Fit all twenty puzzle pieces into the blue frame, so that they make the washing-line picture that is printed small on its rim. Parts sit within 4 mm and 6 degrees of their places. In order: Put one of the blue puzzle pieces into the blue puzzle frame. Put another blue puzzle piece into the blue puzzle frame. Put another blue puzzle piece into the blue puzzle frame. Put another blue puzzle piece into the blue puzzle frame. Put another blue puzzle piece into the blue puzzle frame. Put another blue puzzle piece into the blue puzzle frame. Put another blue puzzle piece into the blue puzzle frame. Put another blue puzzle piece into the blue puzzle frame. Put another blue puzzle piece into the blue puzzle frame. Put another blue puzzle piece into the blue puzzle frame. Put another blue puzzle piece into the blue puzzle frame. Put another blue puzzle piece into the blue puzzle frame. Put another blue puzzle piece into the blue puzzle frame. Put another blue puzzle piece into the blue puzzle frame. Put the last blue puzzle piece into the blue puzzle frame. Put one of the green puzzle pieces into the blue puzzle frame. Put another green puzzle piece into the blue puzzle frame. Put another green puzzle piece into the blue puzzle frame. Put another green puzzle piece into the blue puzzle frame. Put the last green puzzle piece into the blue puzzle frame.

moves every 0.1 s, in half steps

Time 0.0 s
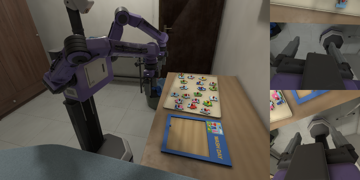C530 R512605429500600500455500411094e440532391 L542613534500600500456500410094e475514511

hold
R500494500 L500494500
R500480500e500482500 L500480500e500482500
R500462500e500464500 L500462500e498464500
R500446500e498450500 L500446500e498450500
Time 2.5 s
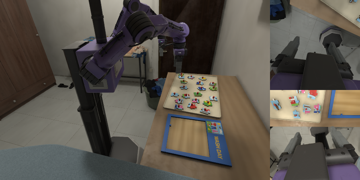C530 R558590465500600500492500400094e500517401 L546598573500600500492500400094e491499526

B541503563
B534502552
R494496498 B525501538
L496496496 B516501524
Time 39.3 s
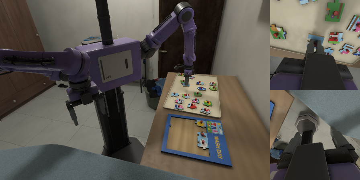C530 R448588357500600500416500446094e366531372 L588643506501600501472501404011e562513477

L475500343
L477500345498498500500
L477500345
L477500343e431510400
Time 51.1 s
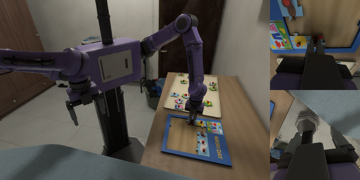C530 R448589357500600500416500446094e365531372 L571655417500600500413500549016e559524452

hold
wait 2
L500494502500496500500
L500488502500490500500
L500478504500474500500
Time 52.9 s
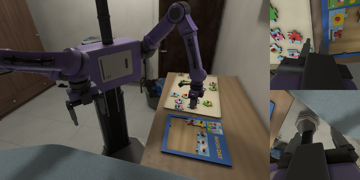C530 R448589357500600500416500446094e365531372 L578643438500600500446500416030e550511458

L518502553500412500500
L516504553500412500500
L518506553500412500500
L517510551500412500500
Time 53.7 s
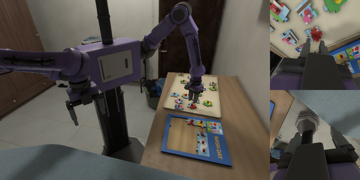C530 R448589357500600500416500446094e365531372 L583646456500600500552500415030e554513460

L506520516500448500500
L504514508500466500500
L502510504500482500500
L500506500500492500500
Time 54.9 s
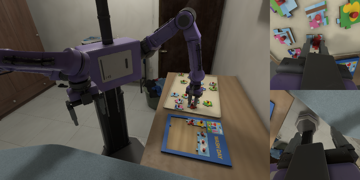C530 R448589357500600500416500446094e365531372 L584655458500600500573500432030e560519459

L498508500
hold
L500500500500500500470
hold
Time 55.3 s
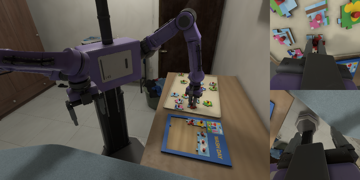C530 R448589357500600500416500446094e365531372 L584655458500600500573500432011e560520459

hold
hold
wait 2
L500492500500504500500
L500484498500512500500
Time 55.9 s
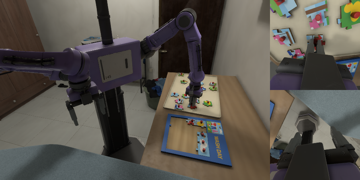C530 R448589357500600500416500446094e365531372 L584655457500600500573500431011e560520459

L498472494500526500500
L494466488500542500500
L491458476500562500500
L487458462500576500500
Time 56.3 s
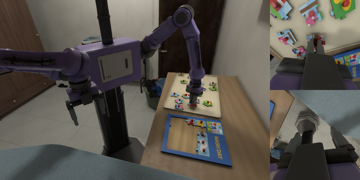C530 R448589357500600500416500446094e366531372 L583649455500600500554500416011e556515460

L483462449500586500500
L480472441502588500500
L478482437502590500500
L478490435500590500500
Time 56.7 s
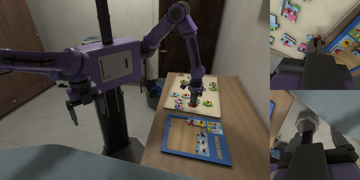C530 R448589357500600500416500446094e366531372 L580644445500600500502500400011e550511457

L478494435500588500500
L478498435500588502500
L478500433500588502500
L480500433498590500500
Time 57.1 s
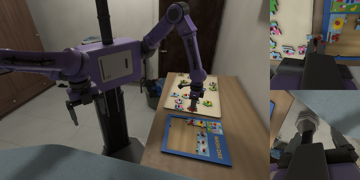C530 R448589357500600500416500446094e366531372 L576643433500600501447501415011e549512455

L478500433498588500500
L478500435500588500500
L478502433500588500500
L478506433500590500500
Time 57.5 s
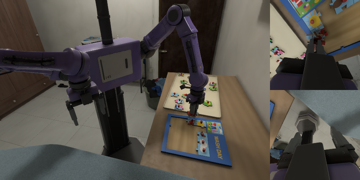C530 R448589357500600500416500446094e365531372 L572643421500600500410500457011e549514452

L478512435500590500500
L480516437498588500500
L484524447498584500500
L487528458498580500500
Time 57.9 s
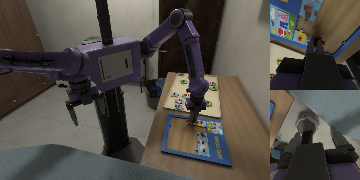C530 R448589357500600500416500446094e365531372 L569646409500600500401500512011e552519449

L491530472500568500500
L494526484500552500500
L496520494500534500500
L498512498500518500500
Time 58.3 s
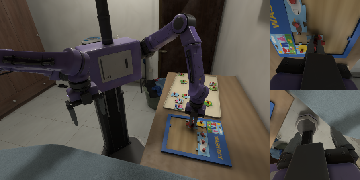C530 R448589357500600500416500446094e365531372 L568651406500600500411500547011e555524447

L498506500500508500500
L500502500
hold
hold
L500502500
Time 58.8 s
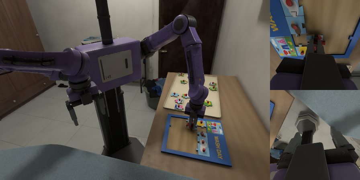C530 R448589357500600500416500446094e365531372 L567652405500600500413500550011e555525447

L500504500
L500508500
L502510500
L502514500
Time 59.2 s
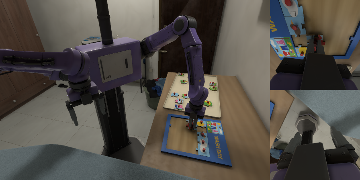C530 R448589357500600500416500446094e365531372 L568653405500600500413500550011e555526446

L500516500
L500512500
L500506500
hold
hold
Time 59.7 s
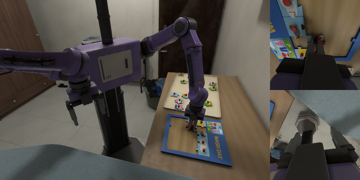C530 R448589357500600500416500446094e365531372 L568655405500600500413500550011e556527445

L500500502500500500519
hold
L500500500
hold
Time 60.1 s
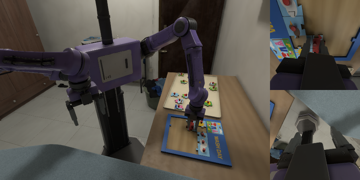C530 R448589357500600500416500446094e365531372 L568655405500600500413500550030e556527445

L500492500
L500478504500498500500
L506462514500492500500
L515446532500482500500
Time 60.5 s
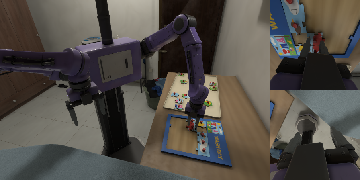C530 R448589357500600500416500446094e365531372 L568651407500600500412500547030e555525447

L530444563500474500500
L545454597500464500500
L554472622500458500500
L560488634500454500500
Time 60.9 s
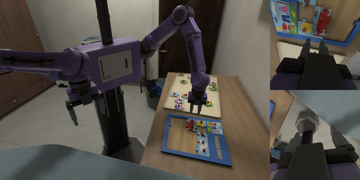C530 R448589357500600500416500446094e365531372 L576643424500600500403501526030e556515459

L562496636500454500500
L562500636502456500500
L562500636502456500500
L562502638502454500500
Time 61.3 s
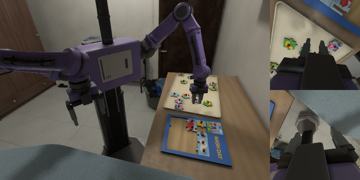C530 R448589357500600500416500446094e365531372 L587643449500600500400500498030e560512474

L564502638500454500500
L564502638500454500500
L564500638502454500500
L564500638502454500500
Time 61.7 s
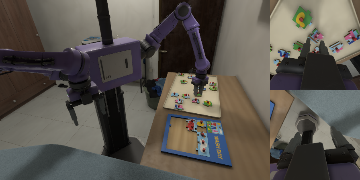C530 R448589357500600500416500446094e365531372 L598643474500600499405499469030e563513490

L562500638502454500500
L562500638502456500500e507516548
L564500638502456500500e511518522
L566500638502456498500e516522506
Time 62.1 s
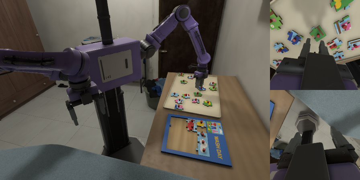C530 R448588357500600500416500446094e365531372 L609643499499600499417499444030e565516501

L564500636502454498500e524530503
L562500636502454498500e528538507
L558504630502456500500e529546519
L555510618502458500500e529554521
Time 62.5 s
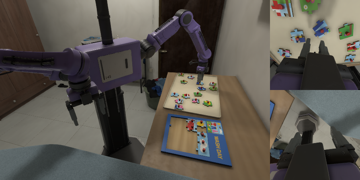C530 R448589357500600500416500446094e365531372 L619643523499600500437499423030e569522503

L543520595502462500500e527554521
L532526569500468498500e523550519
L521528543500478498500e515540518
L511526522500486498500
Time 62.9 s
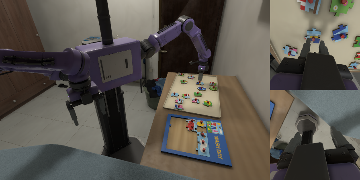C530 R448589357500600500416500446094e365531372 L625648536500600499452499412030e574532507

L504518510
hold
hold
hold
L502512498
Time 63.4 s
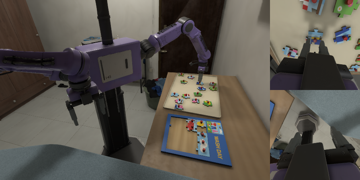C530 R448589357500600500416500446094e365531372 L625650537500600500454500411030e574534508

L502524496
L502532498
L502528498
L500518500
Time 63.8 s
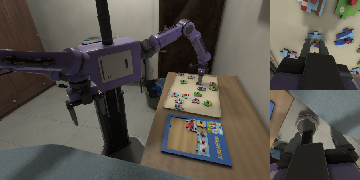C530 R448589357500600500416500446094e365531372 L626654536500600500454500411030e575538509

hold
hold
L500498500500500500470
L500500500
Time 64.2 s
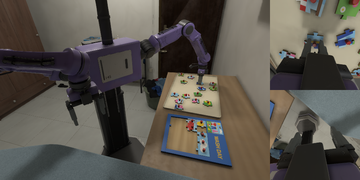C530 R448589357500600500416500446094e365531372 L626655536500600500454500411012e576538509

hold
hold
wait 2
L498486498
L496470494
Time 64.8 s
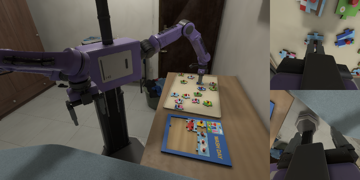C530 R448589357500600500416500446094e366531372 L625654536500600500454500411011e576538509

L491450476
L479442453500498500500
L462446419
L449460390500498500500
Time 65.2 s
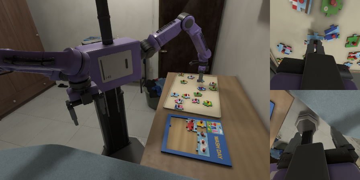C530 R448588357500600500416500446094e366531372 L621645526501600500454500411011e572528503

L440478370500498502500
L438492366500496502500
L438500364
L438502362
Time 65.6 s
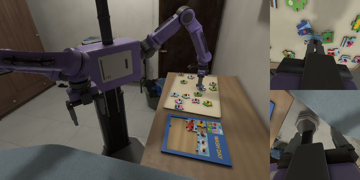C530 R448589357500600500416500446094e366531372 L611643502501600500456501410011e567518489

L438500362500498502500
L436500362500496502500
L436500364
L438500364
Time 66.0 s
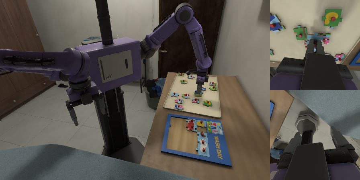C530 R448589357500600500416500446094e366531372 L600643476500600501458501409011e561514473

L440500364498498500500
L438500364e447496412
L438500364498496500500
L438500362
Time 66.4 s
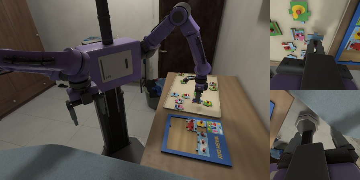C530 R448588357500600500416500446094e366531372 L589643452501600501459501409011e552513457

L438500362498496502500
L438500362
L440498362
L440498362498498500500
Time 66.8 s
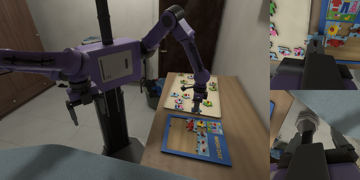C530 R448589357500600500416500446094e366531372 L578643427500600501461501408011e539515443

L440500362498496500500
L440504364e445530452
L444512376e473532465
L453522395498498502500e495532474
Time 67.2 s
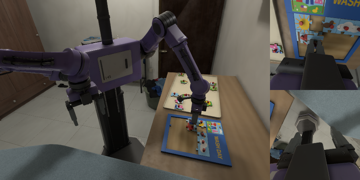C530 R448589357500600500416500446094e366531372 L568644403500600501462501407011e529521433

L466532421e505536476
L480536447498498500500e505538478
L489534472e504530484
L496526488
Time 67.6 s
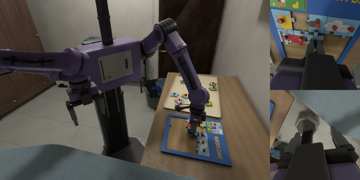C530 R448589357500600500416500446094e365531372 L564651394500600500464500407011e529527429

hold
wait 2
L500500500
hold
hold
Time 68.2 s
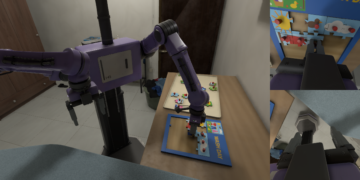C530 R448589357500600500416500446094e365531372 L564652393500600500463500407011e530528429

L502502500
L502504500
L502508500
L500510500
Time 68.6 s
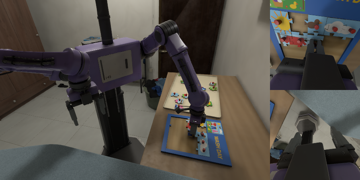C530 R448589357500600500416500446094e365531372 L564653393500600500463500407011e530529428

L500514500
L500516500
L500512500
L500506500500498500500
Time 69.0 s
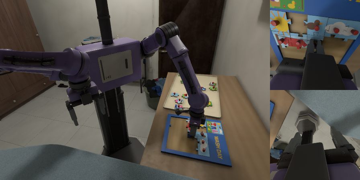C530 R448589357500600500416500446094e365531372 L564655393500600500463500407011e531531428

hold
hold
hold
L500502500500500500519
hold
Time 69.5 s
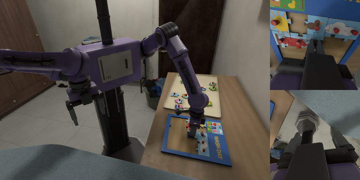C530 R448589357500600500416500446094e366531372 L564655393500600500464500407013e531531428

hold
hold
L500490500
L502476504
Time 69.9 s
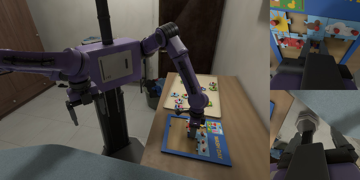C530 R448589357500600500416500446094e365531372 L564655393500600500464500407030e531531428

L506458516500498500500
L513444540500496500500
L524444573500494500500
L535456609500492500500
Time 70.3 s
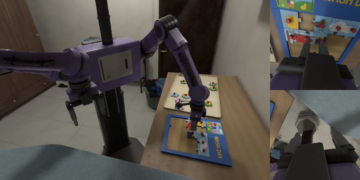C530 R448589357500600500416500446094e366531372 L566646399501600499466500406030e531522433

L544474635502490500500
L548488649502488502500
L548496651502488502500
L548500651500488500500
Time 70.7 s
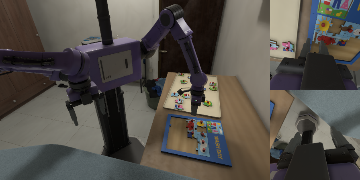C530 R448589357500600500416500446094e365531372 L574643425500600500473499404030e540514445

L548500651500488500500
L548500653502488500500
L550500654502488500500
L550502654502488498500
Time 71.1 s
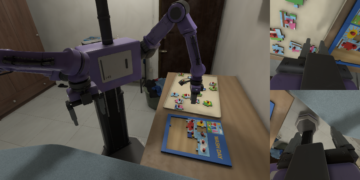C530 R448589357500600500416500446094e365531372 L582643453500600499480499402030e552510462

L550502652502488498500
L550500654502488498500
L552500654502488500500
L552500654502488500500
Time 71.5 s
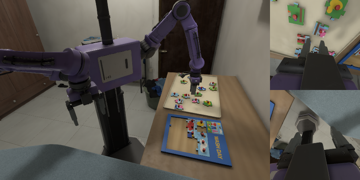C530 R448589357500600500416500446094e365531372 L590643480500600499487499401030e559510481

L550500654502488500500
L550500654502490498500
L551500656502490498500e518524571
L551500656504488498500e523530551
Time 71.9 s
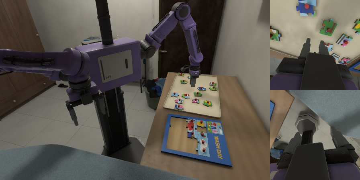C530 R448589357500600500416500446094e365531372 L599643508500600499494498400030e563513497

L551498656504488500500e529538531
L552498654502488500500e535548521
L552498654502488498500e539558519
L552498654502488498500e535564535
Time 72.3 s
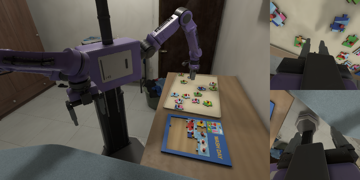C530 R448589357500600500416500446094e365531372 L607643536499600499501499400030e569522503

L548502645502488498500e533572543
L542508631502490498500e527574551
L533518607502490498500
L526524579
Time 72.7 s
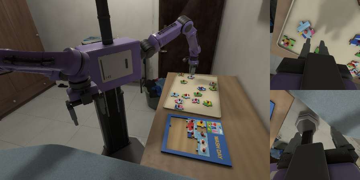C530 R448588357500600500416500446094e365531372 L614644560500600500508500400030e573535512

L517528551502494498500
L511526526500496498500
L506518510
hold
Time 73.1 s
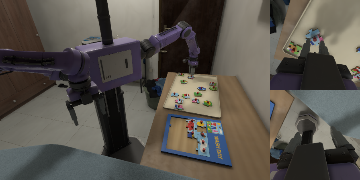C530 R448589357500600500416500446094e365531372 L616649567500600499511499401030e574542517

L502502500
hold
hold
L502512500
L502524500
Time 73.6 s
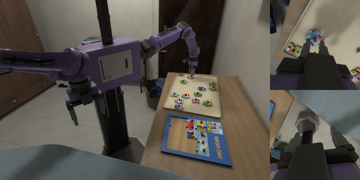C530 R448589357500600500416500446094e366531372 L617650567500600500511500401030e574543517

L502530500
L502528500
hold
L500508500
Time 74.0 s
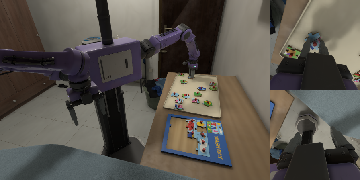C530 R448589357500600500416500446094e366531372 L617655567500600500511500401030e575546519

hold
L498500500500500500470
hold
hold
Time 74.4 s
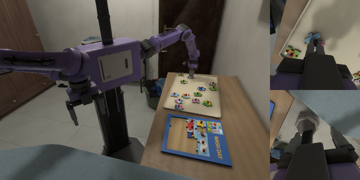C530 R448589357500600500416500446094e366531372 L617655567500600500511500401011e575546519

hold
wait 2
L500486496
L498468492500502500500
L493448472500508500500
